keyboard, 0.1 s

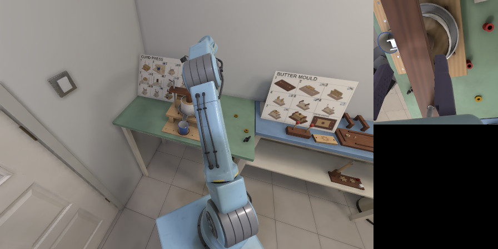R 31 420 735, -31 95 9, 31 1 95, 52. Base. Head -23 46. Camera 677, 0 72 70, 100 0 0

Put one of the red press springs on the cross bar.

> d10 w19 i1 j2
